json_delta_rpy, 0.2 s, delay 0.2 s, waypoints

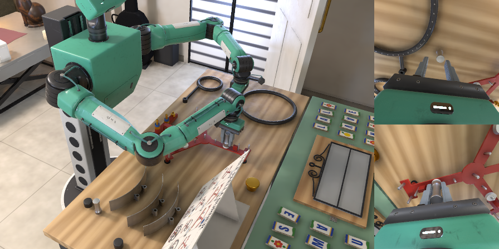R 627 60 75, 0 -2 -100, -100 9 0, 24. L 569 323 90, 0 0 -100, 0 -100 0, 44. Base. Camera 968 -973 1006, -36 70 -62, 88 48 3

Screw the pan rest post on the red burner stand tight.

{"right": {"position": {"x": 0.1, "y": -0.1, "z": 0.0}, "rotation": {"roll": 0.4, "pitch": -0.4, "yaw": -9.2}, "grip": 0.13}, "left": {"position": {"x": -0.2, "y": -0.1, "z": 0.4}, "rotation": {"roll": 0.3, "pitch": 0.3, "yaw": -0.2}}, "base": {"forward": 0.4, "left": -0.6, "turn_left": 0.0}}
